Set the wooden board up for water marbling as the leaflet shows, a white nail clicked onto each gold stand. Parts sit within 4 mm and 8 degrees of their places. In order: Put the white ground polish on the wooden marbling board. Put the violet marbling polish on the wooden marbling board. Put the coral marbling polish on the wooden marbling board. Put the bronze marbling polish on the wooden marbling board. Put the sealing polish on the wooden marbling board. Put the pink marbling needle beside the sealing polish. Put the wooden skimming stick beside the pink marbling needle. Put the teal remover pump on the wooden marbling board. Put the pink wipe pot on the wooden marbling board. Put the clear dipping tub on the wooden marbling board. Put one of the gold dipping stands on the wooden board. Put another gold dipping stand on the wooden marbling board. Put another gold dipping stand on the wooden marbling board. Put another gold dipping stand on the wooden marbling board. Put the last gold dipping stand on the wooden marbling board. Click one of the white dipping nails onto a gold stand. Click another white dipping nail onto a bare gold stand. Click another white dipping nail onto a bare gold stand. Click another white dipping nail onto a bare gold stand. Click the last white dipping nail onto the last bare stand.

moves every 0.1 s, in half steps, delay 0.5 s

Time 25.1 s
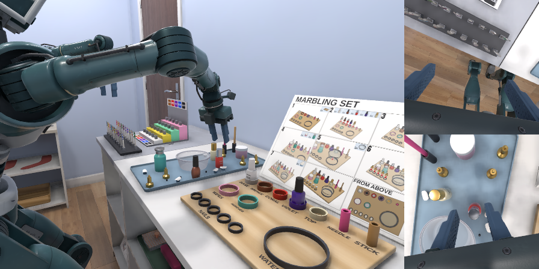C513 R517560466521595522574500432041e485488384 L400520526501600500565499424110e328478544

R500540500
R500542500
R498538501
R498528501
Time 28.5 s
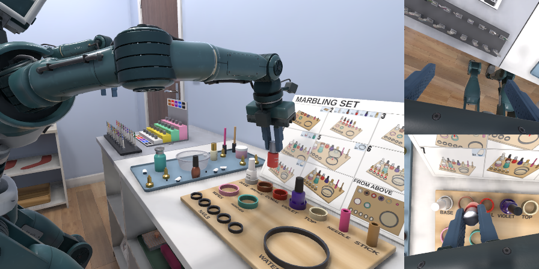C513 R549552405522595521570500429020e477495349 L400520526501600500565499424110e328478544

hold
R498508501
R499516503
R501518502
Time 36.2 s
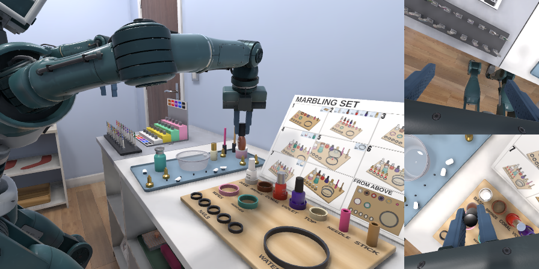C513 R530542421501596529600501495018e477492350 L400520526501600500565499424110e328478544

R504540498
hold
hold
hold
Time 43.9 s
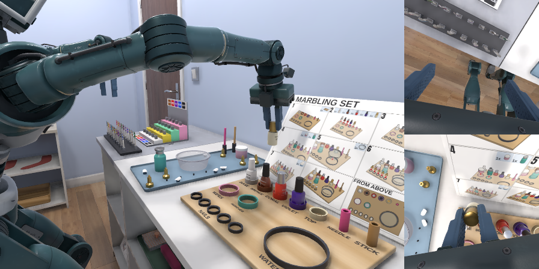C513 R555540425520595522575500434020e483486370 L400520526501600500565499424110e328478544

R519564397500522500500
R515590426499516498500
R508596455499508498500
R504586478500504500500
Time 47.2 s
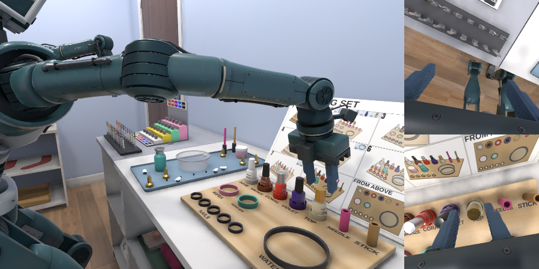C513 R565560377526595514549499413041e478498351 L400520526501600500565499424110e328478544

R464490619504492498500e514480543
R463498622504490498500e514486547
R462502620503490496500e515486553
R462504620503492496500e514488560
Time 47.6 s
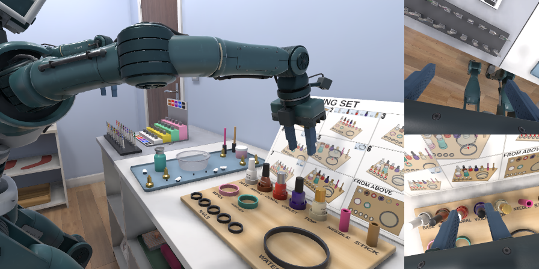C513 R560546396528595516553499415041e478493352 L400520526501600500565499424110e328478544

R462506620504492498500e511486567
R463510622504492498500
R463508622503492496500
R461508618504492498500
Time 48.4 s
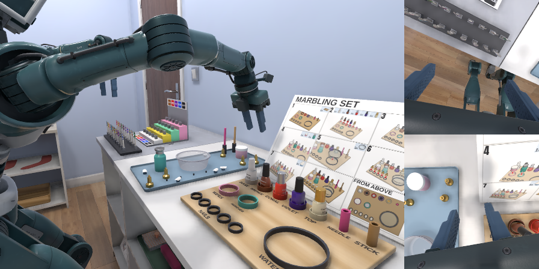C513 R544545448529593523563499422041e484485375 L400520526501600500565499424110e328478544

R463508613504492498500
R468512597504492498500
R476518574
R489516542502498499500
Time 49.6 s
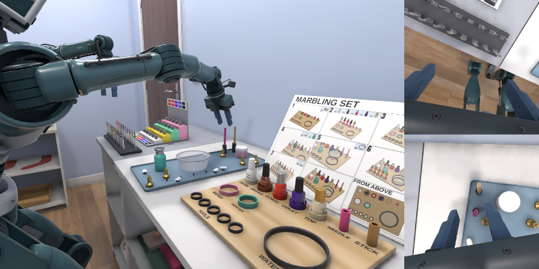C513 R527551504530590531573500431041e477492420 L400520526501600500565499424110e328478544

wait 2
R500512500500500500495
R500524500
R501534502
R501532502
R498530501
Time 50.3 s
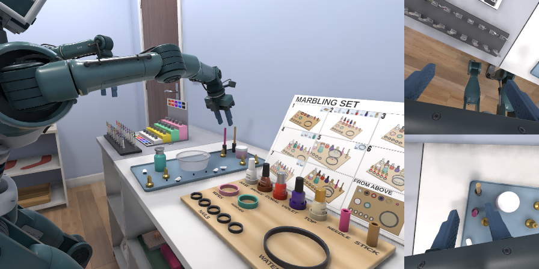C513 R527551504530590532573500431041e477492420 L400520526501600500565499424110e328478544

R498522501
R500512500
hold
hold
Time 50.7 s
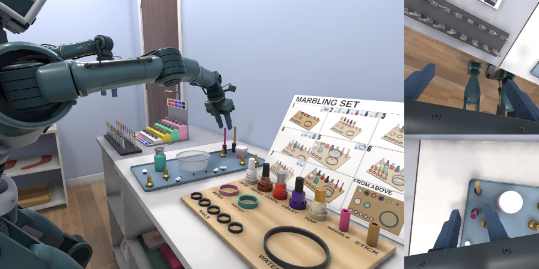C513 R527556504530590532573500431036e478494420 L400520526501600500565499424110e328478544

R500500500500500500464
hold
hold
hold
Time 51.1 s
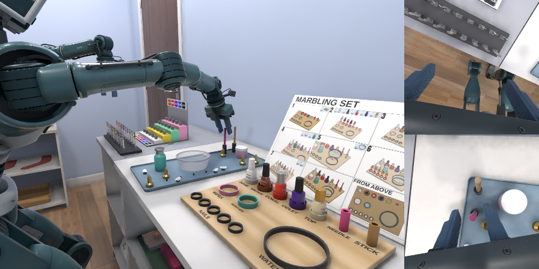C513 R527560504530590532573500431036e478497420 L400520526501600500565499424110e328478544

hold
hold
R500496500
R500478500
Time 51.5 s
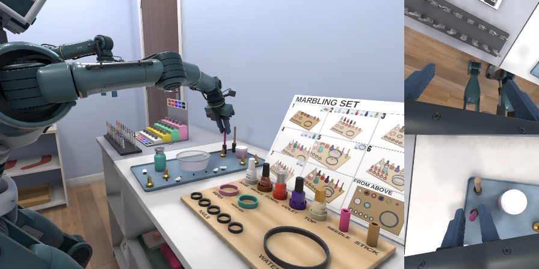C513 R527560504530590532573500431017e478497420 L400520526501600500565499424110e328478544

R500456500
R499442498e496464497
R500440496
R507454478500502500500
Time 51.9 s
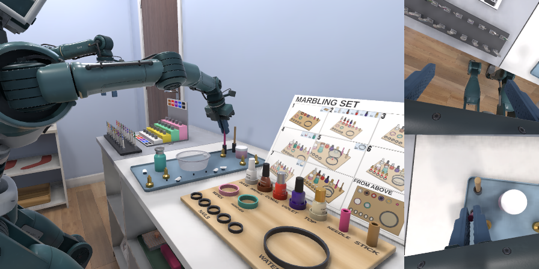C513 R527560504530590532573500431007e478497420 L400520526501600500565499424110e328478544

R517470455500504500500
R527482420500508500500
R535484393500510500500
R540486381500512500500
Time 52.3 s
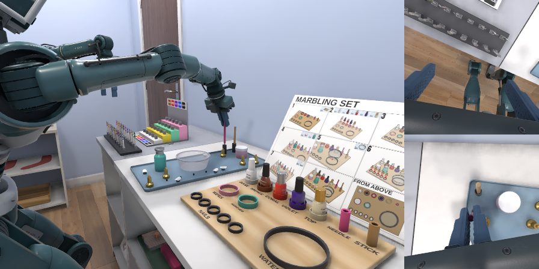C513 R527550504530590532573500431007e477492420 L400520526501600500565499424110e328478544

R541488378498512501500
R542490375498512501500
R541488378500512500500
R542488375500512500500e496496407
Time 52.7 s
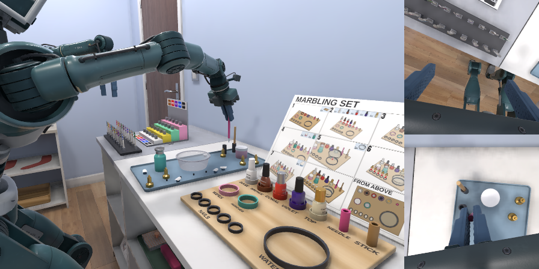C513 R531544491532590530569500428007e480486410 L400520526501600500565499424110e328478544

R541488378498510501500
R542488375498512501500
R542490375497512499500
R542488375499512498500
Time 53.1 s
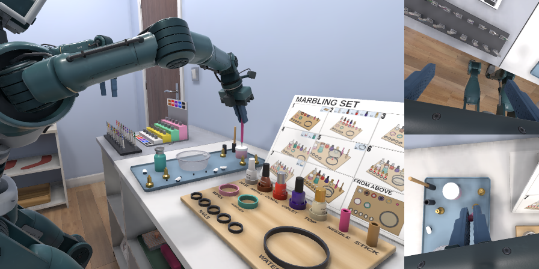C513 R540542465534590527563500422007e484484387 L400520526501600500565499424110e328478544

R542488375500512500500
R541488378500512500500
R542490375498512501500e479510452
R541488378500512500500
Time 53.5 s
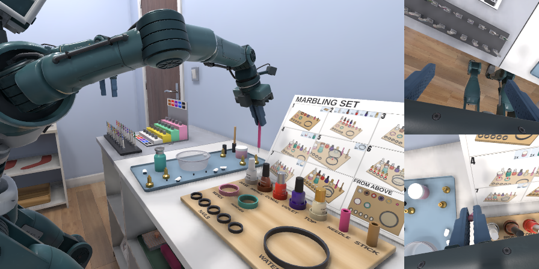C513 R549539438536590524556500417007e482484368 L400520526501600500565499424110e328478544

R540488376500512500500
R541492378500512500500
R542496375498512501500
R540510381498512501500
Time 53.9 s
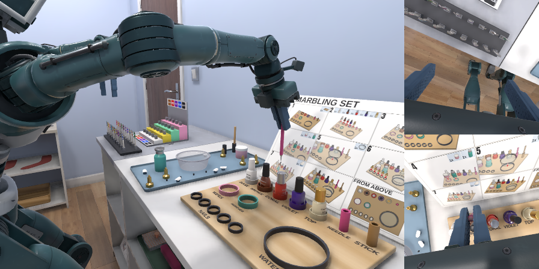C513 R557537411538590521549500413007e478489354 L400520526501600500565499424110e328478544

R537524392499512498500
R527540424499508498500
R515546456
R507532480
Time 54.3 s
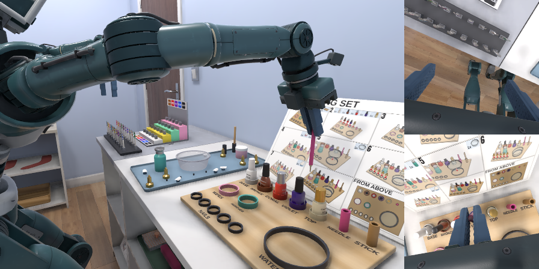C513 R566534384539590518541500409007e475491347 L400520526501600500565499424110e328478544

R502510495500502500500
hold
hold
hold
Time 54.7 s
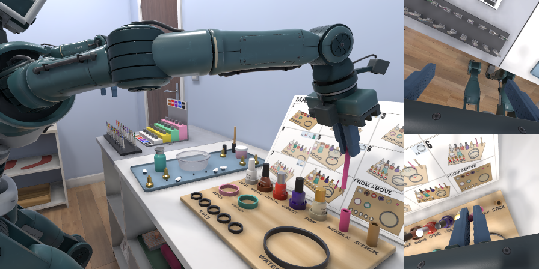C513 R573540364541590514535499406007e476494347 L400520526501600500565499424110e328478544

hold
hold
hold
R499502503
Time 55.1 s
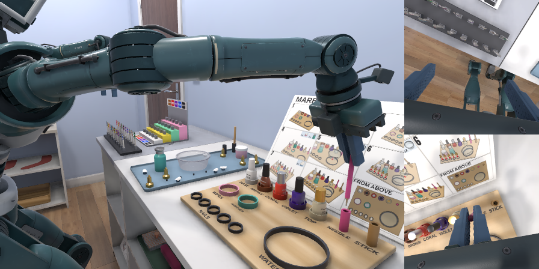C513 R573543363541590514534499406007e476495347 L400520526501600500565499424110e328478544

hold
R500500500
hold
R502504499
R502512499
R502518499
R502522499
R503524501
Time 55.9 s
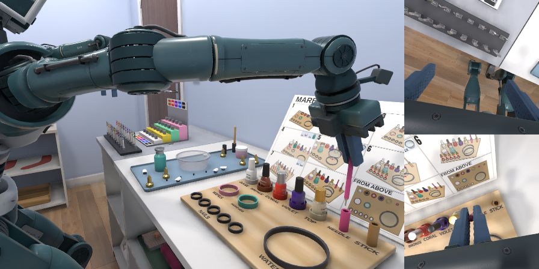C513 R573543363541590514534499406007e476495347 L400520526501600500565499424110e328478544

R501528502
R500532500
R499534498
R500532500
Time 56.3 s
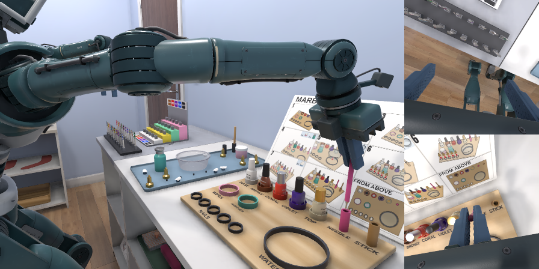C513 R573545363541590513534499406007e476496347 L400520526501600500565499424110e328478544

R500528500
R500520500
hold
hold
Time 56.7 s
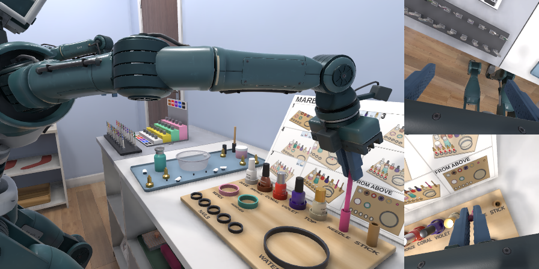C513 R574551363541590513534499406007e477498347 L400520526501600500565499424110e328478544

hold
R500502500500500500529
hold
hold
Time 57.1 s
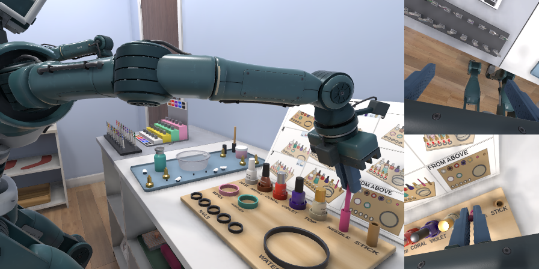C513 R574557363541590514534499406007e477500347 L400520526501600500565499424110e328478544

R500500500
hold
hold
R500484500e501488502
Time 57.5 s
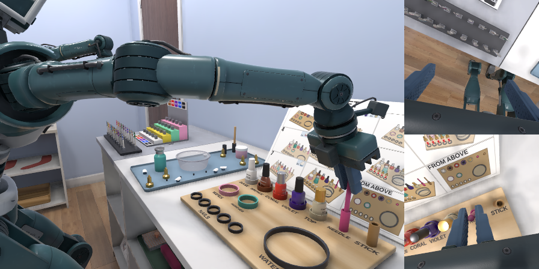C513 R574558363541590513534499406017e477500347 L400520526501600500565499424110e328478544

R499454503
R495426521500498500500
R489414547501496497500
R482420576502492495500
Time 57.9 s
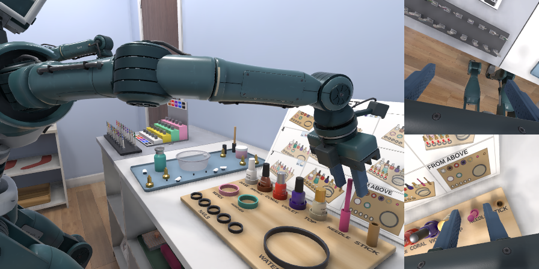C513 R574558363541590514534499406036e477500347 L400520526501600500565499424110e328478544

R476440599502490495500
R474462616502490495500
R471480624503490494500
R470492627503488494500e506482520
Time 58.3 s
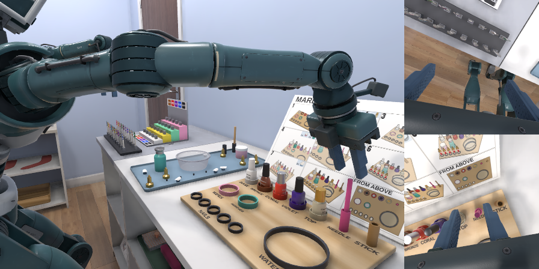C513 R573547366541590514535499406036e476496347 L400520526501600500565499424110e328478544

R470500627503488494500
R470504627505488493500
R470512625505488493500
R470514625504488495500
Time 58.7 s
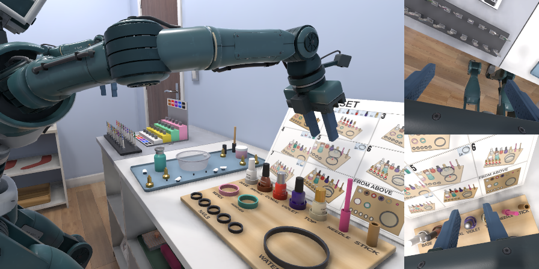C513 R568535388544588518541499409036e475492346 L400520526501600500565499424110e328478544

R470516625504488495500e519484560
R470516623505488493500
R470514625505488493500
R470516625506490494500
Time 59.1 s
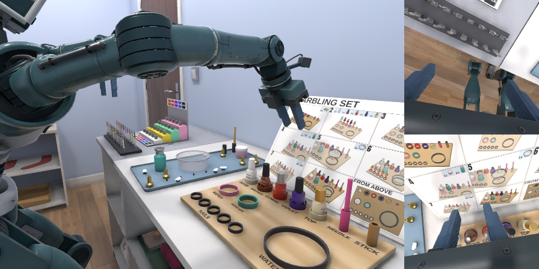C513 R562535415546585525549499413036e478489352 L400520526501600500565499424110e328478544

R470518627506490494500
R471516624504488495500
R470516623504488495500e503500589
R469516621506488494500
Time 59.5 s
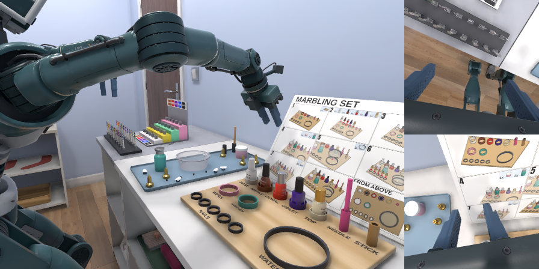C513 R555539442548582532556499417036e482486364 L400520526501600500565499424110e328478544

R469518623506488494500
R470518623506490494500
R471516620506490494500
R475516602504490495500
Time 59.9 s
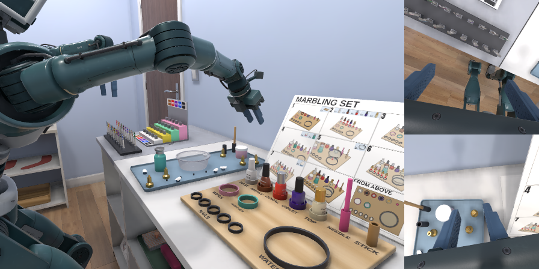C513 R549542469548579538563500422036e484486382 L400520526501600500565499424110e328478544

R482522576504492495500
R491518543
R496508518
R499500503
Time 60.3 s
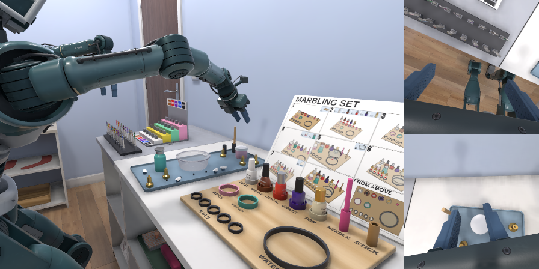C513 R542546496547576545569500428036e483489403 L400520526501600500565499424110e328478544

hold
hold
hold
R500512500
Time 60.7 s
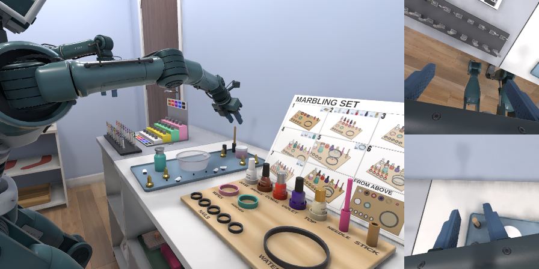C513 R539550510547573549572500431036e479495417 L400520526501600500565499424110e328478544

R497524499
R497534499
R500536500
R500532500
R500522500
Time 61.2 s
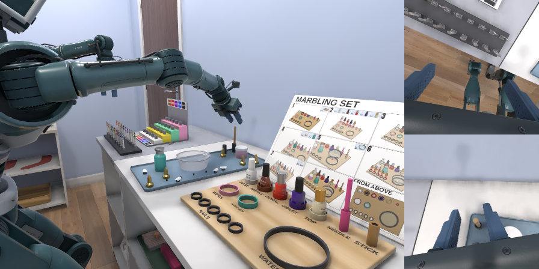C513 R539550510547573549572500431036e479496418 L400520526501600500565499424110e328478544

R500512500
hold
hold
R500500500500500500464
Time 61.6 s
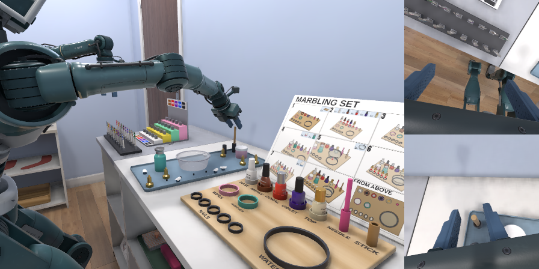C513 R539556510547573549572500431036e479499418 L400520526501600500565499424110e328478544

hold
hold
hold
hold
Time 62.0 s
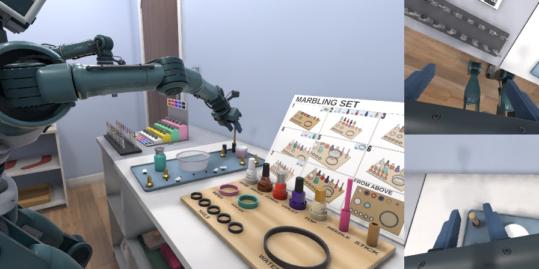C513 R539559510547573549572500431036e479500418 L400520526501600500565499424110e328478544

hold
R500496500
R500478500
R500456500
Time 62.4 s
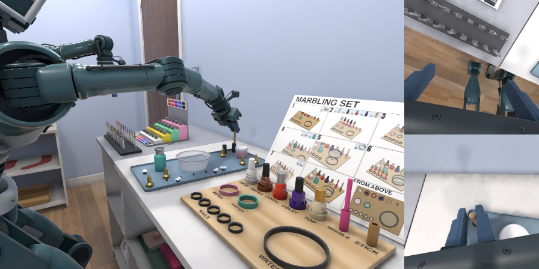C513 R539559510547573550572500431010e479500418 L400520526501600500565499424110e328478544

R500442500
R499436498
R502424487
R507412471500502500500
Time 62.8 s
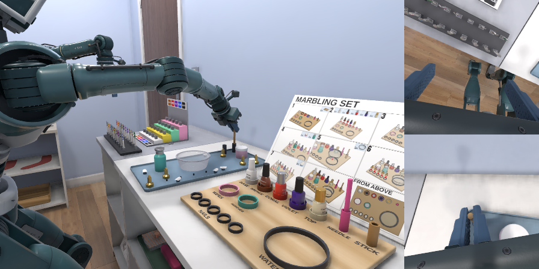C513 R538559510547573549572500431007e479500418 L400520526501600500565499424110e328478544

R516408441500504500500e508442443
R522418413500506500500
R528434392500510500500
R532448383498510501500
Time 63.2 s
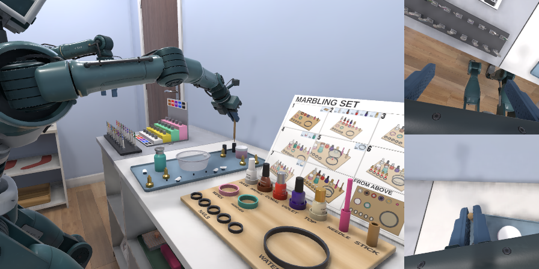C513 R539546510547573549572500431007e479495417 L400520526501600500565499424110e328478544

R535462379498510501500
R535470375500510500500
R534478373500510500500
R536482372497512499500e489498408
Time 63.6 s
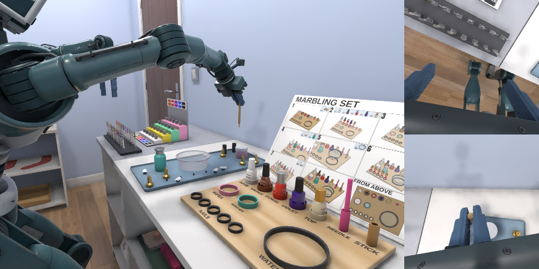C513 R542528495549573548570500428007e481483405 L400520526501600500565499424110e328478544

R535486375497512499500
R536486372500512500500
R537490369500510500500
R536490372500510500500
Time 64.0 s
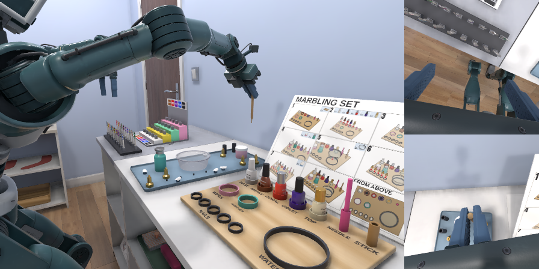C513 R549520469553573544564500423007e482479383 L400520526501600500565499424110e328478544

R534492373500510500500
R534492373500512500500e479520443
R535496370498512501500
R535498370498512501500
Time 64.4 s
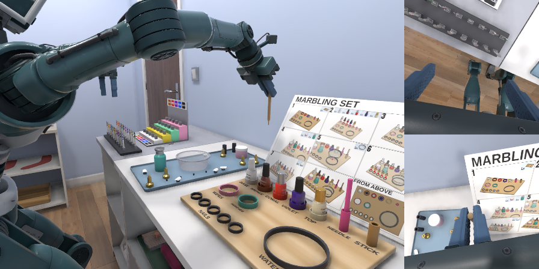C513 R557516441556573539557500418007e480481363 L400520526501600500565499424110e328478544

R534506373500510500500
R536510372500510500500
R536518372500512500500
R534526377499512498500
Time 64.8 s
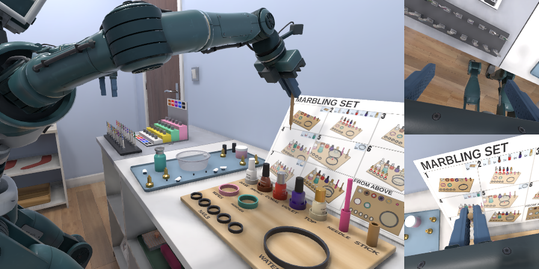C513 R564515414559573534550500414007e475487348 L400520526501600500565499424110e328478544

R533540380499512498500
R532552385500510500500
R527572402500508500500
R521588425500506500500
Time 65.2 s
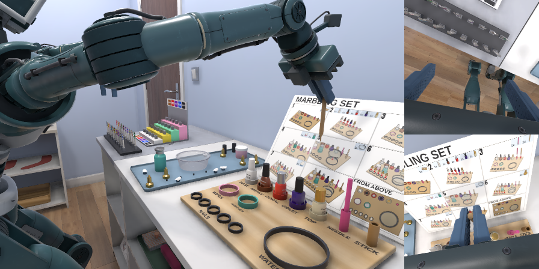C513 R572516386561573530544500410007e471492340 L400520526501600500565499424110e328478544

R514586454
R507572476
R501538493500502500500
R500512500
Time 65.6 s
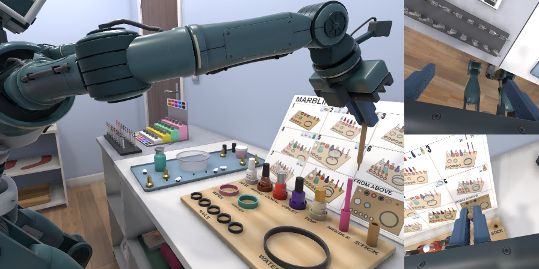C513 R578526360564573525537499407007e469497337 L400520526501600500565499424110e328478544

hold
hold
R500508500
R501516502499500498500
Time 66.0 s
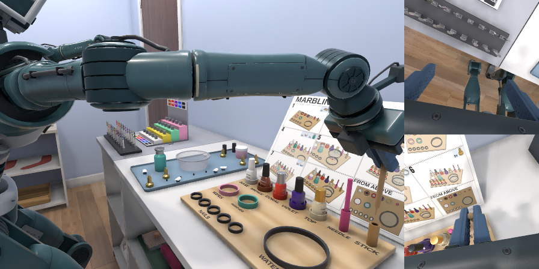C513 R581542351564573523534499406007e470500337 L400520526501600500565499424110e328478544

R501522502
R500522500
R501526497
R500530500
